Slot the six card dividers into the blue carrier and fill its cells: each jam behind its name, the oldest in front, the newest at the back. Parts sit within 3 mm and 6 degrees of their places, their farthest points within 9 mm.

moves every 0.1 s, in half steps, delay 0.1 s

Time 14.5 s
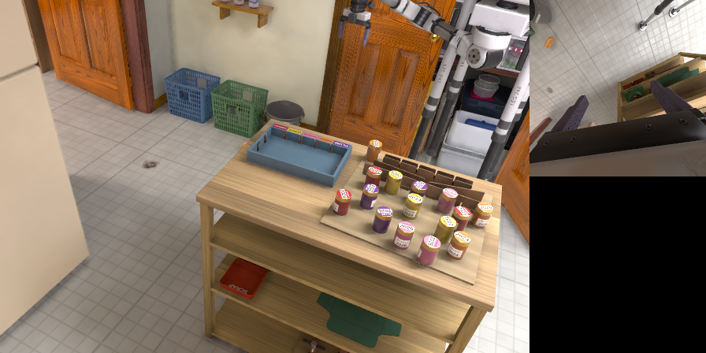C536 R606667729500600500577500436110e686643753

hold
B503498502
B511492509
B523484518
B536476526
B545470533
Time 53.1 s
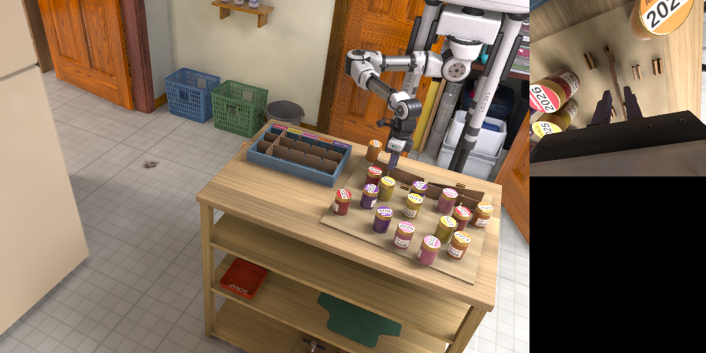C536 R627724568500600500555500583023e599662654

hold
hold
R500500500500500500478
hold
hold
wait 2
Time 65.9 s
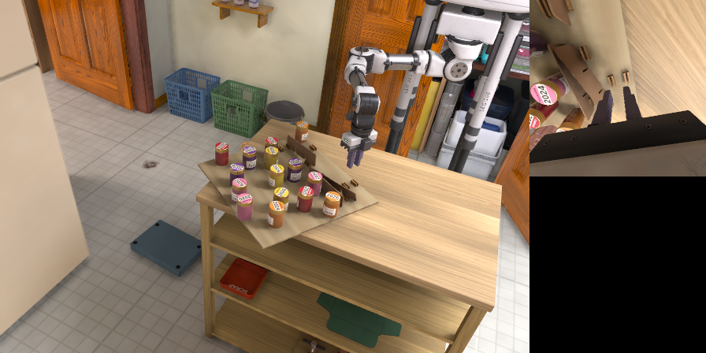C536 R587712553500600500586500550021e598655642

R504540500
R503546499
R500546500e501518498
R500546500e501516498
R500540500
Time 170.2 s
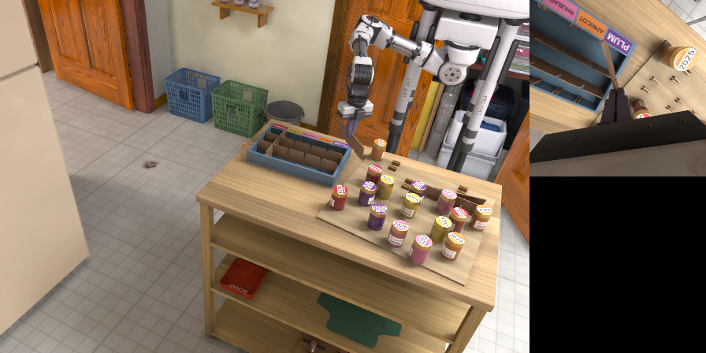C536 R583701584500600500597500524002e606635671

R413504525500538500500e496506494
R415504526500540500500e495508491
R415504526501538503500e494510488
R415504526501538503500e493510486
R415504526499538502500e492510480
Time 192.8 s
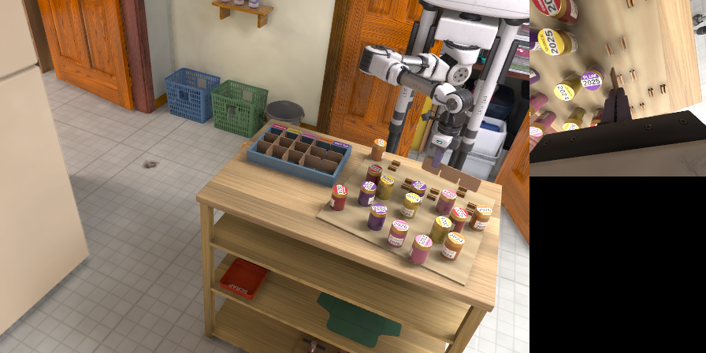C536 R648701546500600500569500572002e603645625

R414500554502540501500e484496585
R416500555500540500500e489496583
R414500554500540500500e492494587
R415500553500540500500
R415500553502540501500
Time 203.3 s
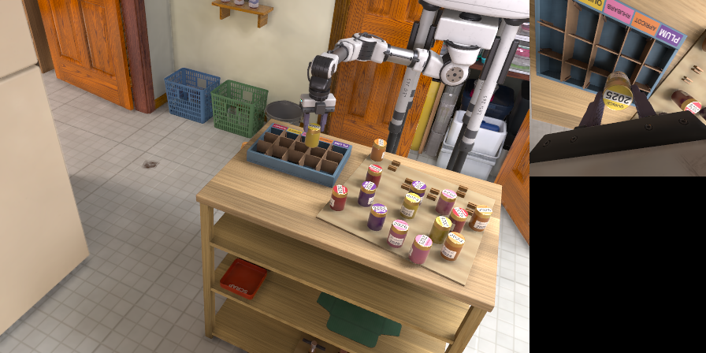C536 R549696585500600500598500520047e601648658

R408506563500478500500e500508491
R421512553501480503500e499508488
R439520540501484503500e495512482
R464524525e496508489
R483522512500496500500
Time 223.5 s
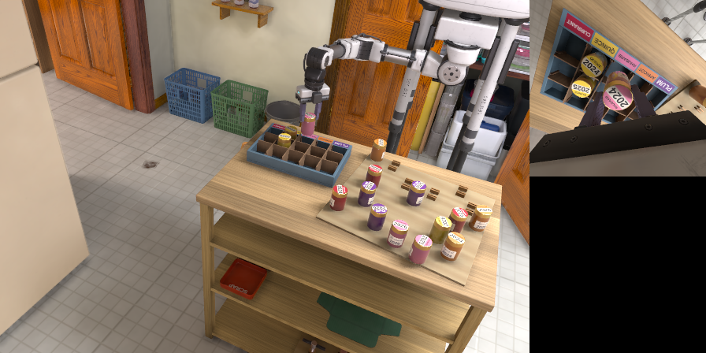C536 R552702606500600500594500535047e604658678

R500572500
R502560501
R500536500
R500520500500500500519
R500504500
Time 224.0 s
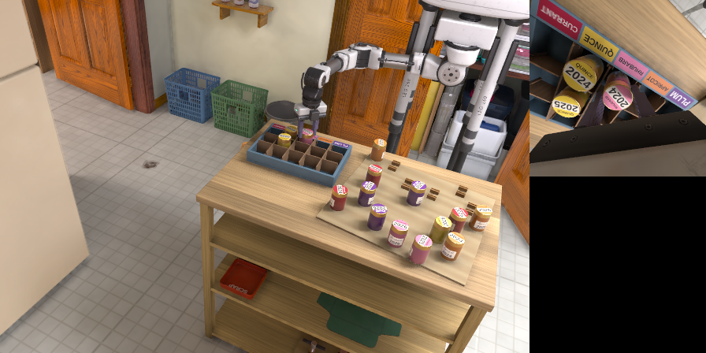C536 R552717606500600500594500535047e605665679

hold
hold
hold
hold
hold
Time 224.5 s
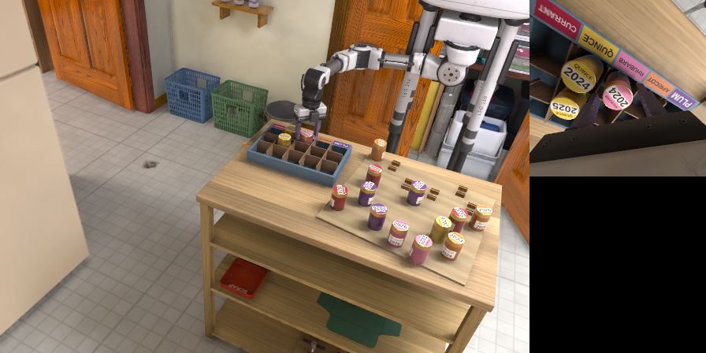C536 R552718606500600500594500535066e605665679

hold
R500484500e501484503
R504466497
R521454483
R544456468
R569470449
R586486435e492490480
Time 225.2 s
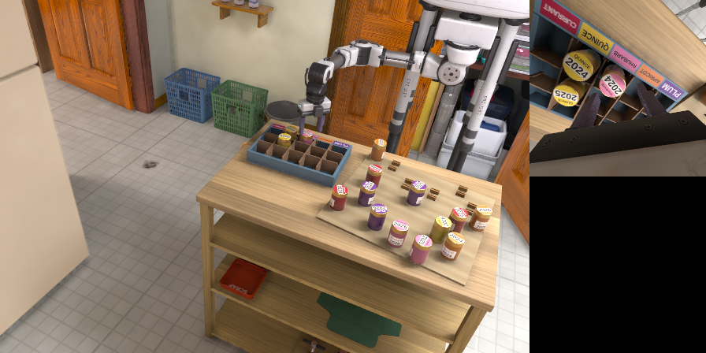C536 R558709601499600500594500535066e604661678

R597498427e492494474
R600498426e489498466
R600498426e488502461
R600498426e487500452
R598498425e486498445
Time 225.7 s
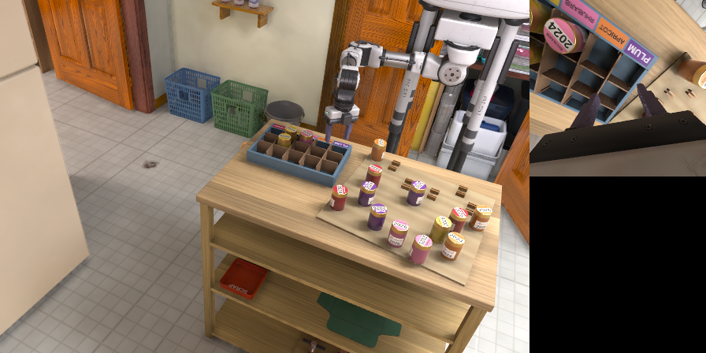C536 R582708583499600500594501535066e602660669

R597498427e487498439
R597496427e488500432
R599498427e491500425
R600498426e493498421
R598498425e497494412
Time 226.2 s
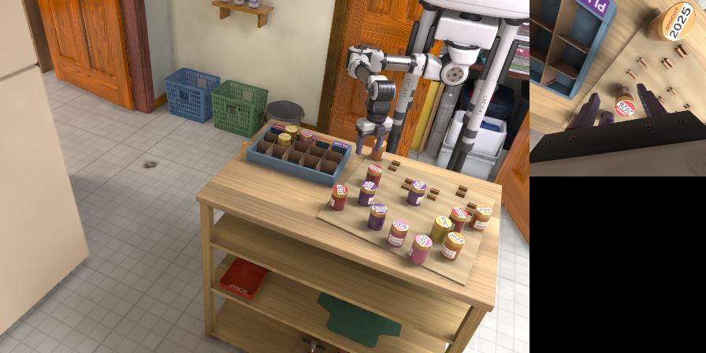C536 R607707565499600500594501535066e599659652

R598498425e502490408
R599498427
R599496427
R597496427
R598498425e525494397
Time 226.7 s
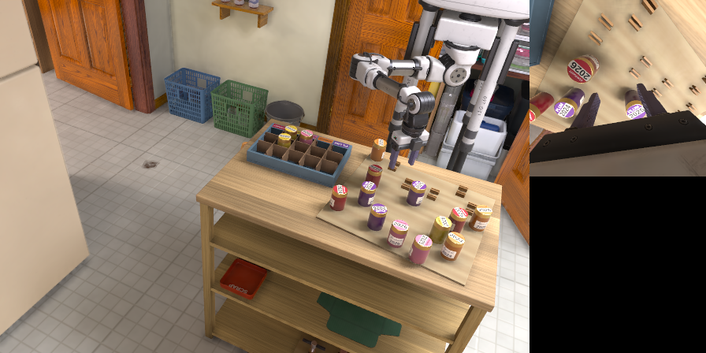C536 R631707546499600500594500535066e602658627

R598498425e531490397
R597498427e536492400
R599498427e545494400
R600498426e552494401
R598498425e560494402
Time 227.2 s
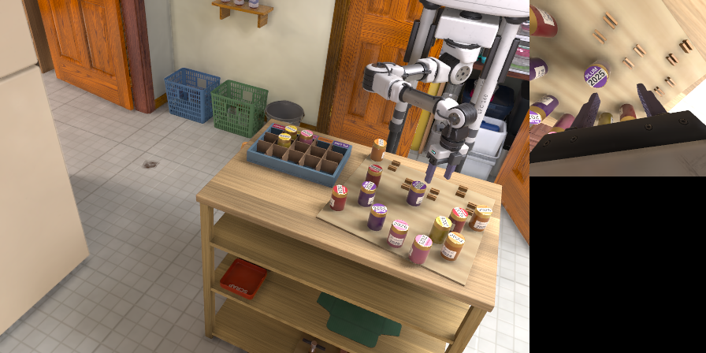C536 R656706528499600500594500535066e612656602

R598494425e563492408
R595500430e567498415
R583504438e563500428
R566512449e556502443
R542518467
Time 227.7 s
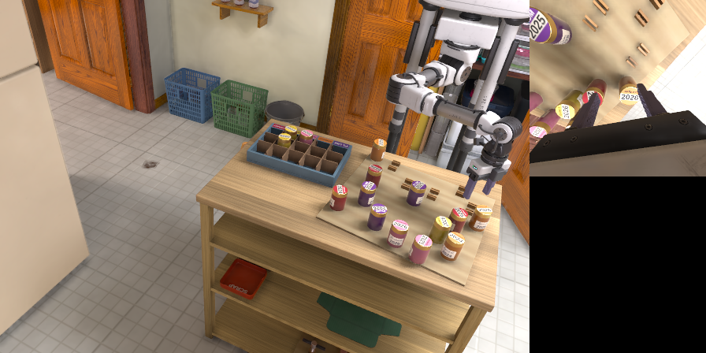C536 R679706510500600501594500535066e628655582

R522518482
R508512493
hold
hold
hold
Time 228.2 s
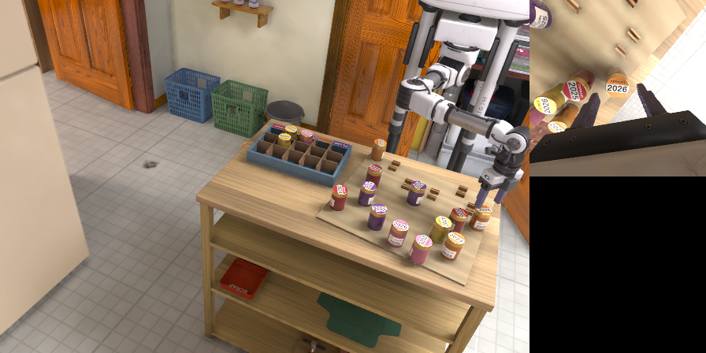C536 R684709507500600500594500535066e631656579

R499526502
R499548502
R499552502
R498536499
R500518500
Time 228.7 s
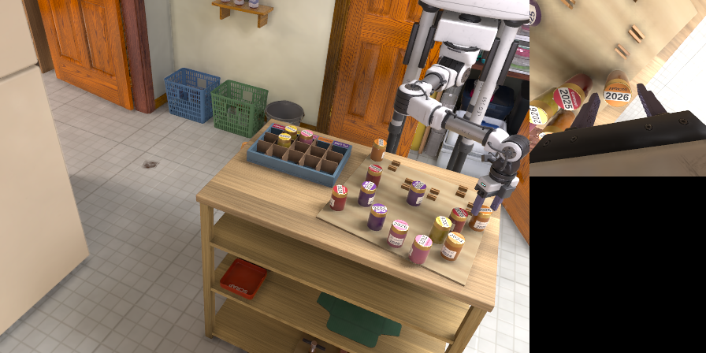C536 R683718507500600500594500535066e630661580

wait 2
R500500500500500500460
R500500500500500500460
R500500500500500500460
hold
R500500500500500500460
R500500500500500500460
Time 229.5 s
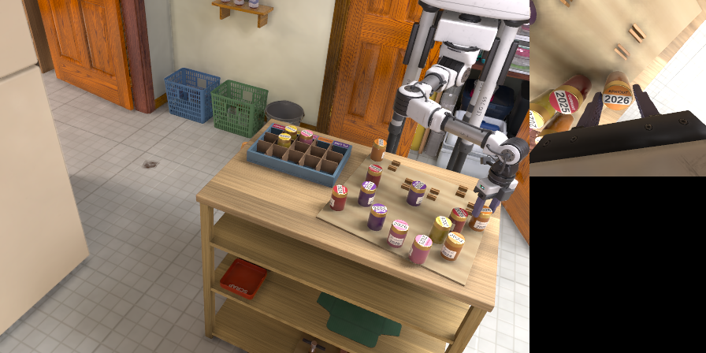C536 R683719507500600500594500535048e630662580

R500498500500500500490
R500484500500500500490
R497464501500500500490
R489432504e496458505
R480406510e490446511
R468398516e484446519
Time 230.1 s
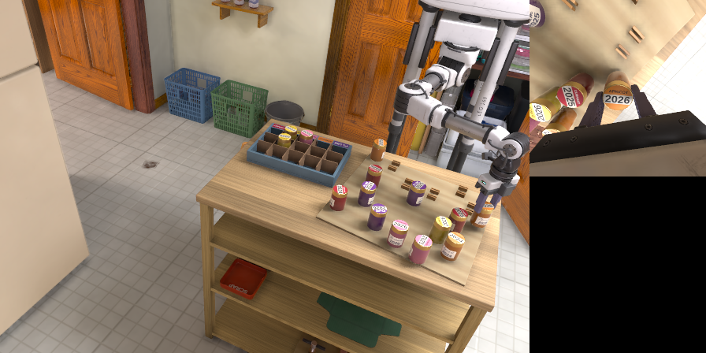C536 R682710507500600500594500535048e629655581

R456410523e475458530
R432440532e462474544
R411470542e447488561
R399492549e442498570
R395498552e444502575
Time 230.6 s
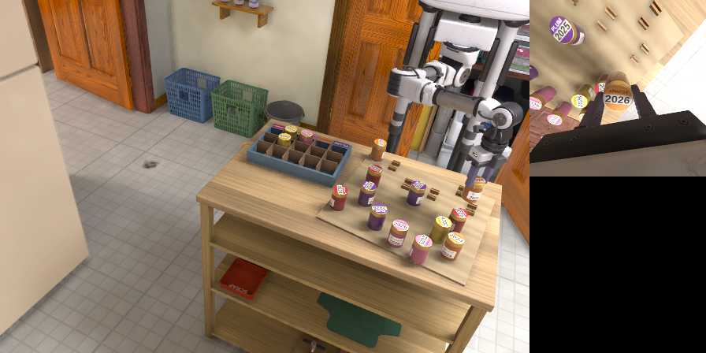C536 R666694515500600500594500535048e618649593

R395500552e448508577
R394498551e453506580
R394496551e459504578
R394498551e465508574
R395498552e468506576
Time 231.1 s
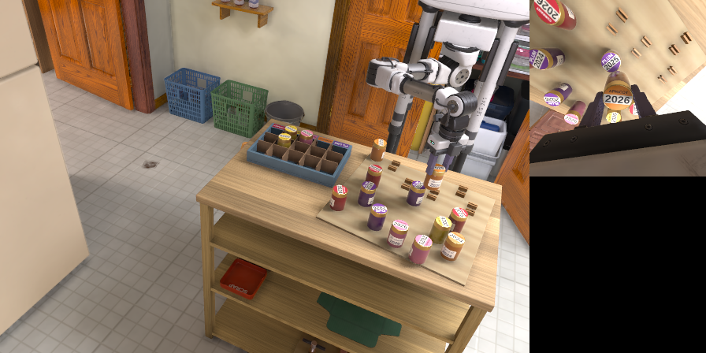C536 R640694528500600500594500535048e607651613

R395502552e473506576
R394498551e479502568
R394498551e483506565
R395498552e486504562
R395498552e489502561
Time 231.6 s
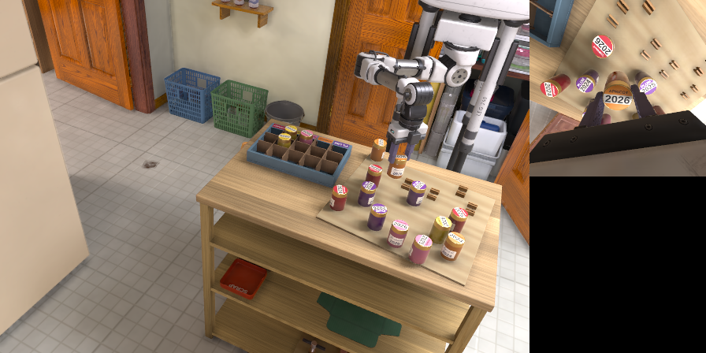C536 R613694541500600500594500535048e601653630

R395498550e492500554
R395500550e494502546
R394504551e495502542
R395504552e497500539
R395506552e498502532
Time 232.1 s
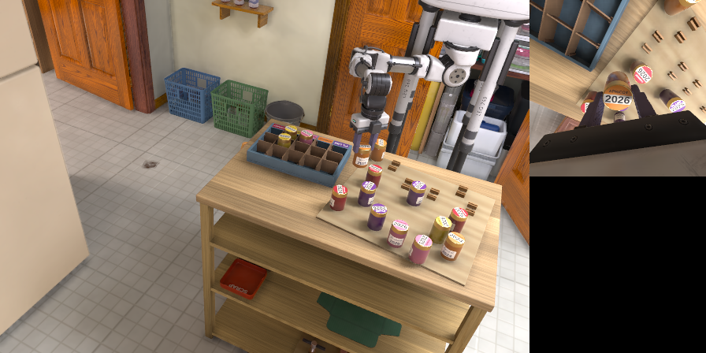C536 R587695554500600500594500535048e600654642

R396508550e499506526
R395508550e499500515
R399510549e499500511
R414514541e501502507
R436522532
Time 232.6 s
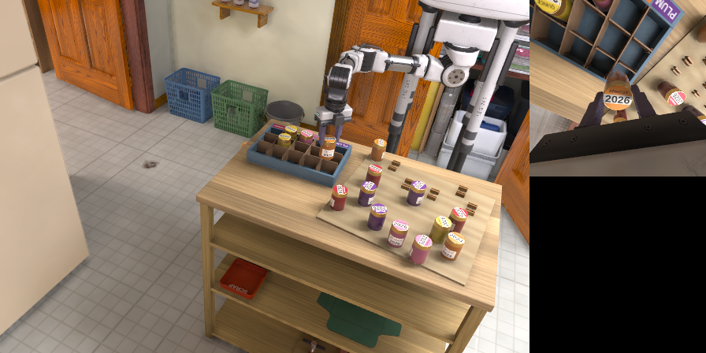C536 R561697567500600500594500535048e599654646

R462528520
R480522508
R495512502
hold
hold
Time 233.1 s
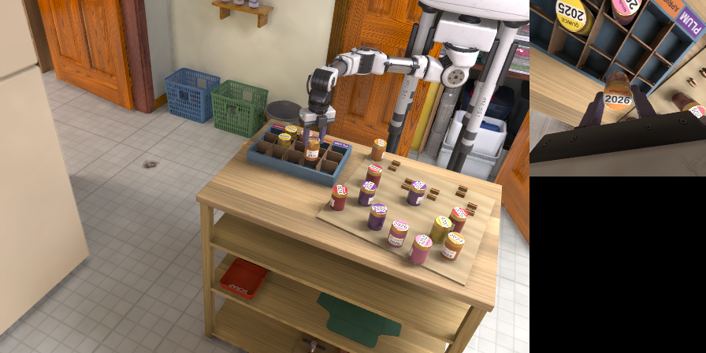C536 R553702570500600500594500535048e599657647

R501526498e500506504
R501554498e498522504
R500572500e498530504
R502570501
R500546500
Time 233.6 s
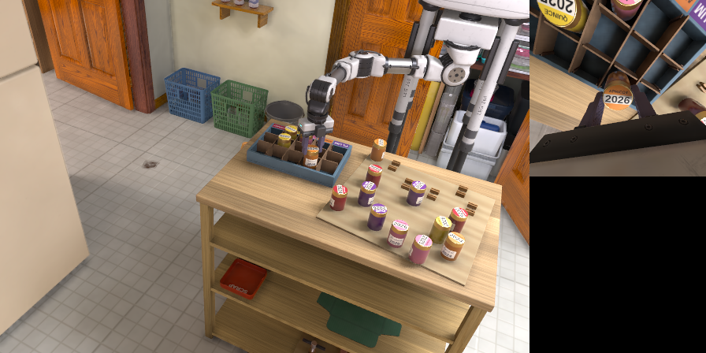C536 R553715570500600500594500535048e599662647

R500522500500500500519
R500506500
hold
hold
hold
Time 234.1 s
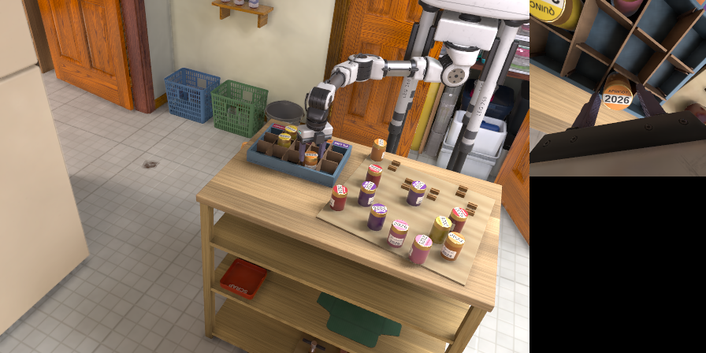C536 R553718570500600500594500535067e599664647

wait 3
R500484500
R502466501
R514448507
R533446514
R563458526e503480555
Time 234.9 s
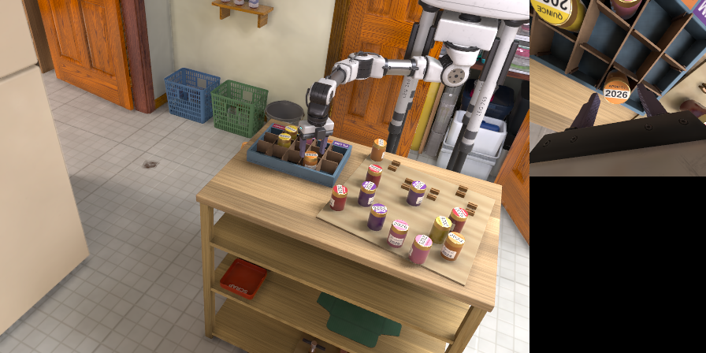C536 R555711571500600500594500535067e599660650

R589480536
R606494544
R611500546
R612498544e514506569
R614498545e516500565
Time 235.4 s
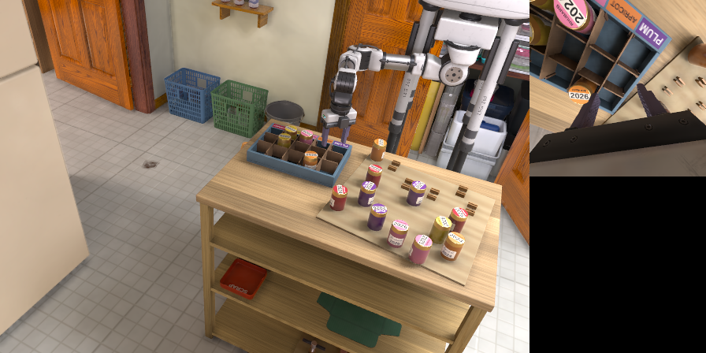C536 R578706580499600500594501535067e602661668

R613498547
R613500547
R612498544e517498548
R608500543
R595504538
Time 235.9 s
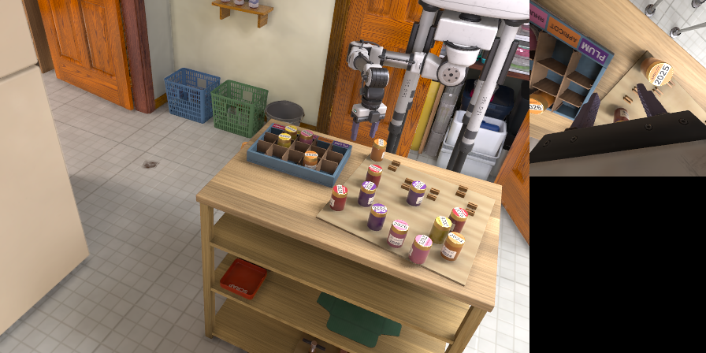C536 R606705591499600500594501535067e606660681

R578514532
R550518520
R526520510
R510514502
Re503460508
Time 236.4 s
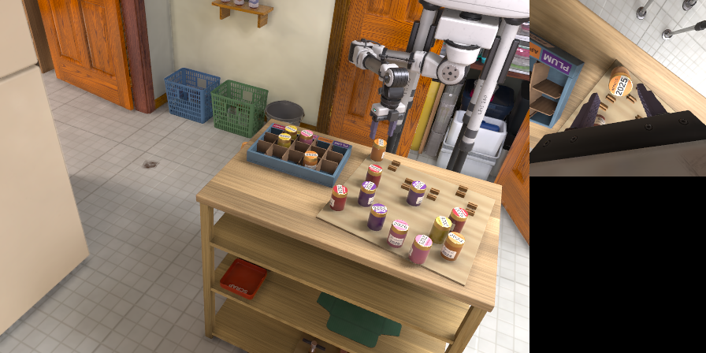C536 R620709597499600500594500535067e608664685

hold
R500500500
hold
hold
R500524500e501490503
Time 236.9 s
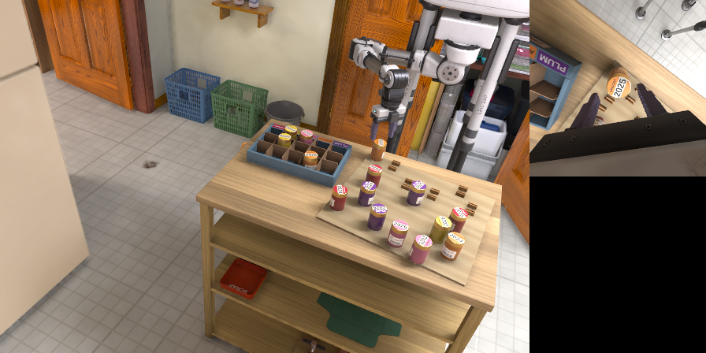C536 R620709597500600500594500535067e608661686

R502546501
R502550501
R501536498
R500518500
R500506500
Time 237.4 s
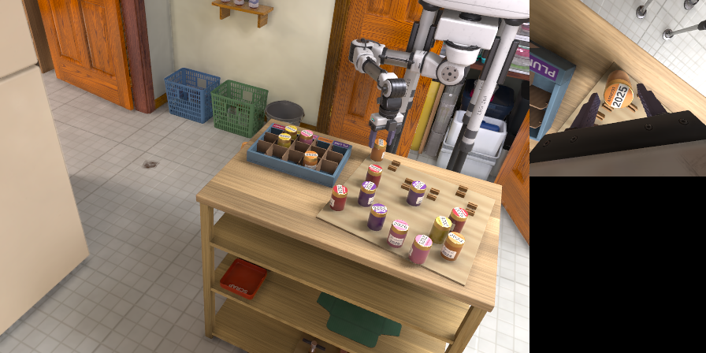C536 R621719597500600500594500535067e608663686

hold
R500500500500500500460
R500500500500500500460
R500500500500500500460
hold
R500500500500500500460
R500500500500500500490
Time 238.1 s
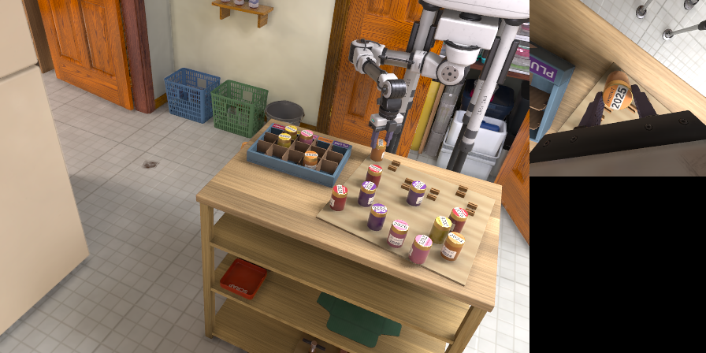C536 R621719597500600500594500535048e608663686

R500498500500500500490
R498484499500500500490
R492466498
R468444493
R442432488
R416432482e493464486
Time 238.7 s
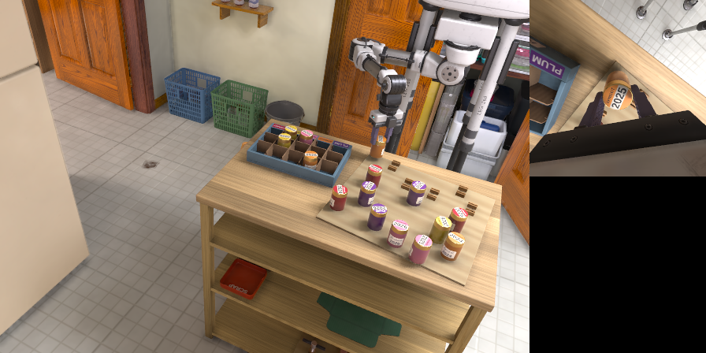C536 R617711596500600500594500535048e607659685

R401444480e492470480
R391456477e490474475
R389466478e488480465
R386470475e487482463
R385470476e486484456
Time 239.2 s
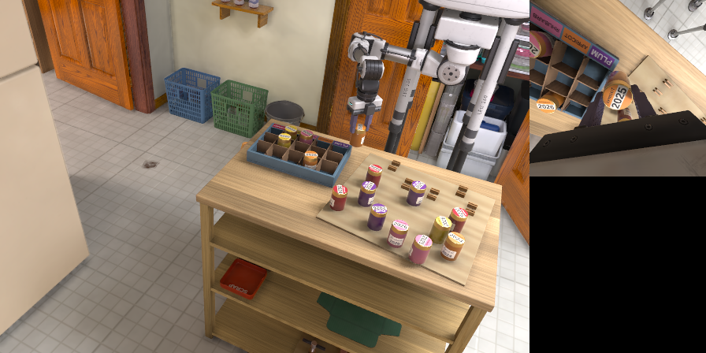C536 R591699591501600501594499535048e605653678

R385470476e486486451
R391474477e486484445
R404484479e487490447
R422496483e490496455
R450510489e495500473
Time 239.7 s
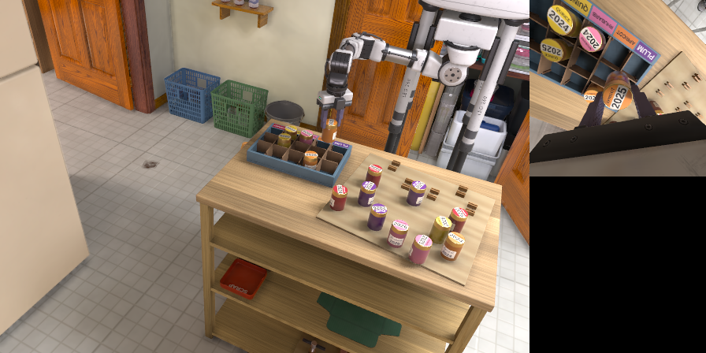C536 R565693585501600500594499535048e601650665

R475520497
R492514498
hold
R500500500
hold
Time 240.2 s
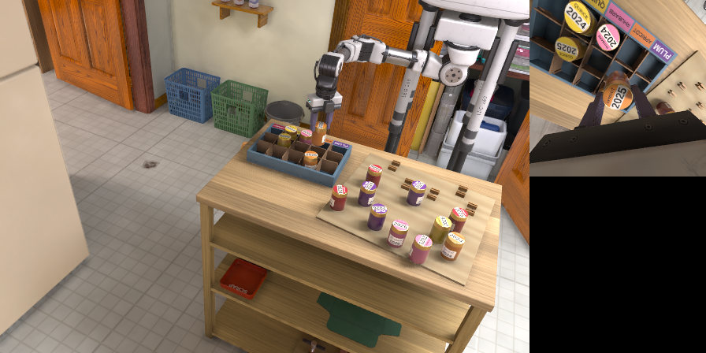C536 R560696584500600500594500535048e601651663

hold
R501522498
R501548498
R501574498
R500580500e498540504
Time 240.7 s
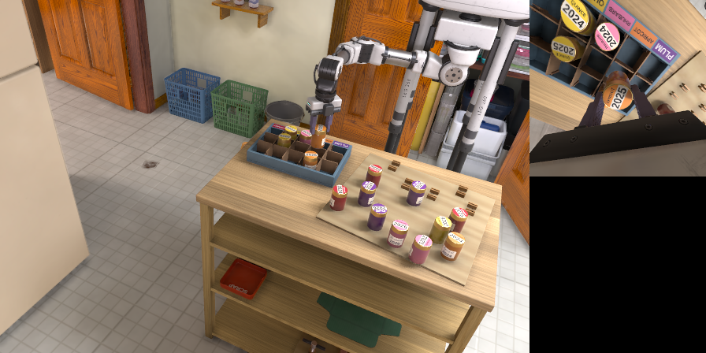C536 R560702584500600500594500535048e601656664

R502574501e499532506
R500558500
R500536500
R499520502500500500519
hold
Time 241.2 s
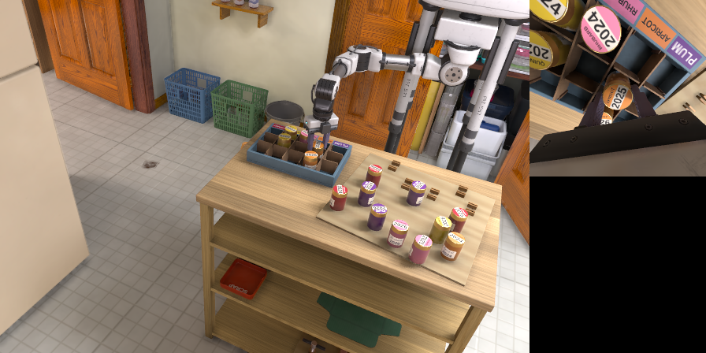C536 R560717584500600501594500535048e601662664

R500502500
R500502500
hold
hold
hold
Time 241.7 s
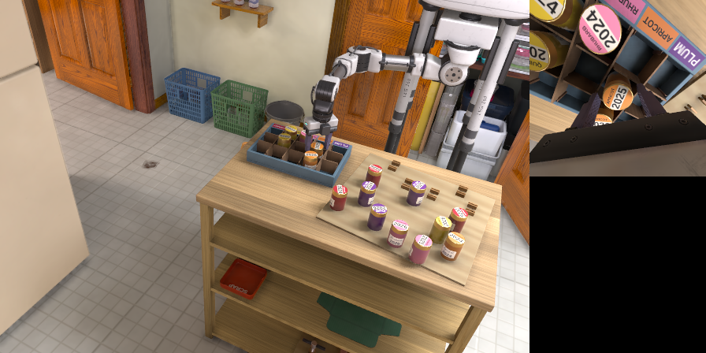C536 R560718584500600500594500535067e601662664

hold
R500484500
R501468498
R506450487
R513444473
R527458444e495470460
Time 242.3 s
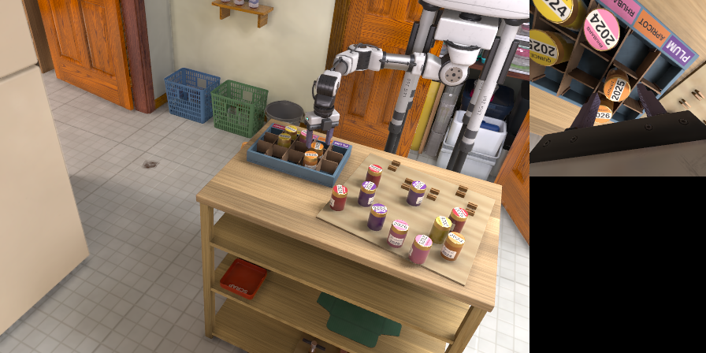C536 R561709582500600500594500535067e600659663

R540480420
R549494402
R551496398
R552498396
R552500396e505494416
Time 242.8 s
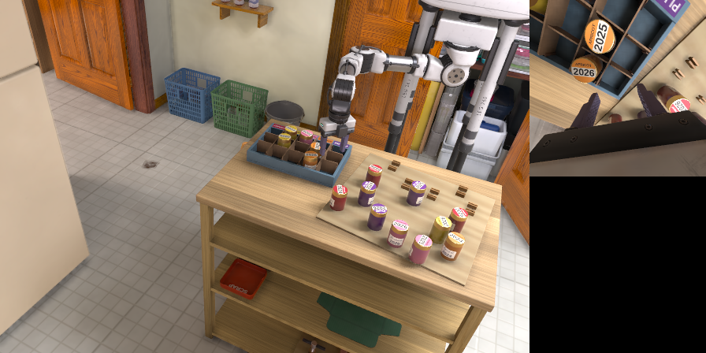C536 R573706559500600501594500535067e599656644

R552500396
R551498398
R551498398
R549498397
R550498395e532492400
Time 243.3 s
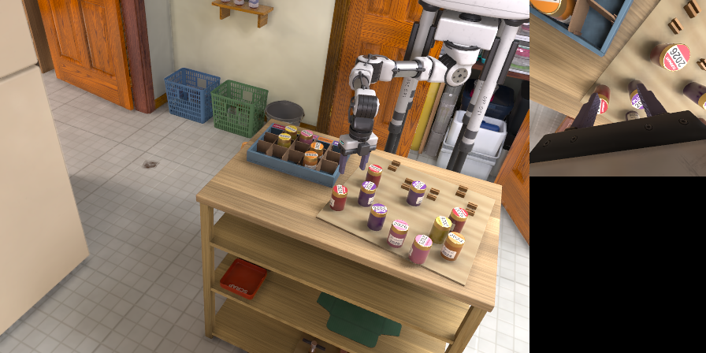C536 R585706533500600501594500535067e603656621

R552498396e538490401
R551498398499500502500e546494404
R548500403e551498407
R540506415e552498418
R532510433e545502433
